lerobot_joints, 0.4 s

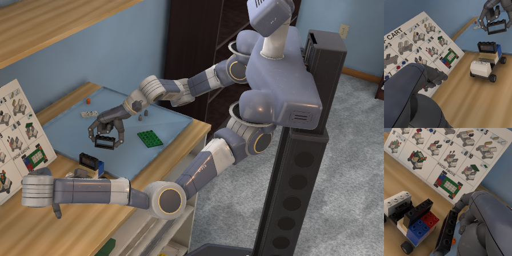R joints 23 52 -70 106 20 -85 69, 508 2 129, 10 26 -96, 99 -4 10, 39, tips 15 9 117, 16 82 118, 7 45 62, -10 42 56, -22 42 51. L joints 42 73 -38 33 90 -101 -67, 583 337 169, -11 -33 -94, -50 83 -24, 96, tips 15 12 123, 21 -106 124, 4 -106 125, -13 -107 122, -28 -104 102. Torso joints 487. Base. Camera 258 1388 1098, -1 -85 -53, -99 -5 11
{"right_j1.pos": 22.8, "right_j2.pos": 51.5, "right_j3.pos": -70.3, "right_j4.pos": 105.8, "right_j5.pos": 20.0, "right_j6.pos": -84.8, "right_j7.pos": 68.6, "right_grip.pos": 41, "right_thumb_x.pos": 15.4, "right_thumb_y.pos": 9.3, "right_thumb_z.pos": 116.8, "right_index_x.pos": 15.6, "right_index_y.pos": 82.1, "right_index_z.pos": 117.5, "right_middle_x.pos": 6.7, "right_middle_y.pos": 44.8, "right_middle_z.pos": 62.4, "right_ring_x.pos": -10.1, "right_ring_y.pos": 42.4, "right_ring_z.pos": 56.1, "right_little_x.pos": -22.1, "right_little_y.pos": 41.9, "right_little_z.pos": 50.7, "left_j1.pos": 41.7, "left_j2.pos": 73.4, "left_j3.pos": -37.6, "left_j4.pos": 32.9, "left_j5.pos": 90.3, "left_j6.pos": -101.2, "left_j7.pos": -67.3, "left_grip.pos": 100, "left_thumb_x.pos": 15.1, "left_thumb_y.pos": 12.0, "left_thumb_z.pos": 123.1, "left_index_x.pos": 21.1, "left_index_y.pos": -105.7, "left_index_z.pos": 124.2, "left_middle_x.pos": 4.0, "left_middle_y.pos": -106.2, "left_middle_z.pos": 125.3, "left_ring_x.pos": -12.5, "left_ring_y.pos": -106.9, "left_ring_z.pos": 121.5, "left_little_x.pos": -28.1, "left_little_y.pos": -104.4, "left_little_z.pos": 102.2, "t1.pos": 487.4, "forward.pos": 0.0, "left.pos": 0.0, "turn_left.pos": 0.0}

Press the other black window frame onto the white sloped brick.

{"right_j1.pos": -3.8, "right_j2.pos": 61.3, "right_j3.pos": -64.2, "right_j4.pos": 82.6, "right_j5.pos": 12.1, "right_j6.pos": -92.9, "right_j7.pos": 88.0, "right_grip.pos": 25, "right_thumb_x.pos": 16.5, "right_thumb_y.pos": 26.3, "right_thumb_z.pos": 114.7, "right_index_x.pos": 17.3, "right_index_y.pos": 65.8, "right_index_z.pos": 114.1, "right_middle_x.pos": 6.6, "right_middle_y.pos": 44.8, "right_middle_z.pos": 63.2, "right_ring_x.pos": -10.3, "right_ring_y.pos": 42.6, "right_ring_z.pos": 55.9, "right_little_x.pos": -21.8, "right_little_y.pos": 41.9, "right_little_z.pos": 50.6, "left_j1.pos": 41.7, "left_j2.pos": 73.3, "left_j3.pos": -37.6, "left_j4.pos": 33.0, "left_j5.pos": 90.3, "left_j6.pos": -101.2, "left_j7.pos": -67.2, "left_grip.pos": 100, "left_thumb_x.pos": 15.1, "left_thumb_y.pos": 12.0, "left_thumb_z.pos": 123.1, "left_index_x.pos": 21.1, "left_index_y.pos": -105.7, "left_index_z.pos": 124.2, "left_middle_x.pos": 4.0, "left_middle_y.pos": -106.2, "left_middle_z.pos": 125.3, "left_ring_x.pos": -12.5, "left_ring_y.pos": -106.9, "left_ring_z.pos": 121.5, "left_little_x.pos": -28.1, "left_little_y.pos": -104.4, "left_little_z.pos": 102.2, "t1.pos": 488.5, "forward.pos": 0.0, "left.pos": 0.1, "turn_left.pos": 0.0}
